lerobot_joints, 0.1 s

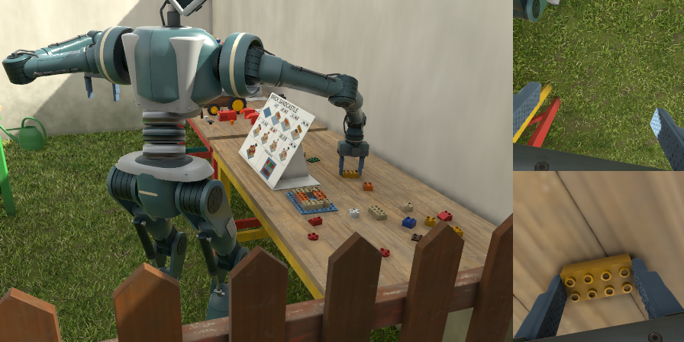R joints 66 55 -99 57 -86 58 -22, 484 -485 20, 1 0 -100, 39 -92 0, 63. L joints 108 120 -95 139 92 -104 19, 199 432 283, 0 0 -100, -1 100 0, 110. Torso joints 408. Base. Camera -1129 -713 653, 87 33 -37, 37 -93 2
{"right_j1.pos": 66.1, "right_j2.pos": 55.3, "right_j3.pos": -98.7, "right_j4.pos": 56.9, "right_j5.pos": -85.6, "right_j6.pos": 58.4, "right_j7.pos": -21.7, "right_grip.pos": 57, "left_j1.pos": 108.1, "left_j2.pos": 120.4, "left_j3.pos": -95.0, "left_j4.pos": 138.7, "left_j5.pos": 91.9, "left_j6.pos": -104.1, "left_j7.pos": 19.3, "left_grip.pos": 100, "t1.pos": 408.1, "forward.pos": 0.0, "left.pos": 0.0, "turn_left.pos": 0.0}

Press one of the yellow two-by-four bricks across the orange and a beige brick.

{"right_j1.pos": 66.9, "right_j2.pos": 56.1, "right_j3.pos": -98.7, "right_j4.pos": 58.4, "right_j5.pos": -86.0, "right_j6.pos": 59.2, "right_j7.pos": -21.1, "right_grip.pos": 49, "left_j1.pos": 108.1, "left_j2.pos": 120.4, "left_j3.pos": -95.0, "left_j4.pos": 138.7, "left_j5.pos": 91.9, "left_j6.pos": -104.0, "left_j7.pos": 19.3, "left_grip.pos": 100, "t1.pos": 408.2, "forward.pos": 0.0, "left.pos": -0.1, "turn_left.pos": 0.0}
